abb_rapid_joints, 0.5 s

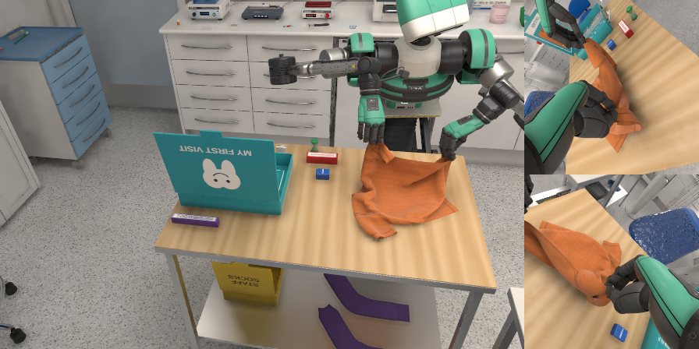R joints 114 68 -78 127 81 -87 57, 468 -192 977, -12 2 -99, 99 4 -12, 0, tips 18 53 118, 23 60 126, 4 55 125, -12 50 122, -27 52 110. L joints 72 31 -39 106 84 -91 -34, 496 41 934, 13 -1 -99, 3 100 -1, 0, tips 20 -55 118, 21 -65 127, 4 -48 121, -12 -50 122, -28 -52 109. Torso joints 156. Base. Camera 1619 -419 1739, -78 -9 -62, -7 100 -6
T_ROB_R: MoveAbsJ [113.9,67.6,-78.2,126.8,81.2,-87.0,57.2], vmax, fine, tool0;
T_ROB_R: g_MoveTo 0.0;
T_ROB_R: Set_thumb [17.8,53.2,118.5];
T_ROB_R: Set_index [22.7,60.2,126.2];
T_ROB_R: Set_middle [4.3,54.7,124.7];
T_ROB_R: Set_ring [-12.2,50.3,121.7];
T_ROB_R: Set_little [-27.3,52.5,109.5];
T_ROB_L: MoveAbsJ [71.7,30.6,-39.1,105.8,83.7,-91.3,-33.8], vmax, fine, tool0;
T_ROB_L: g_MoveTo 0.0;
T_ROB_L: Set_thumb [19.9,-55.1,117.9];
T_ROB_L: Set_index [20.6,-65.1,127.3];
T_ROB_L: Set_middle [4.1,-47.9,121.4];
T_ROB_L: Set_ring [-12.2,-50.3,121.7];
T_ROB_L: Set_little [-27.8,-52.3,109.3];
Set_torso [156.4];
Set_base [0.0,0.0,0.0];

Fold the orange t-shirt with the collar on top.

T_ROB_R: MoveAbsJ [112.0,70.7,-81.9,131.7,83.9,-85.6,59.8], vmax, fine, tool0;
T_ROB_R: Set_thumb [20.7,77.7,101.9];
T_ROB_R: Set_index [19.2,32.7,113.2];
T_ROB_R: Set_middle [4.7,44.8,119.2];
T_ROB_R: Set_little [-27.2,52.5,109.5];
T_ROB_L: MoveAbsJ [65.5,33.2,-39.7,109.8,86.4,-91.6,-31.6], vmax, fine, tool0;
T_ROB_L: Set_thumb [21.2,-78.5,101.8];
T_ROB_L: Set_index [19.6,-32.5,113.2];
T_ROB_L: Set_middle [4.6,-45.5,120.0];
Set_base [0.0,0.1,0.0];
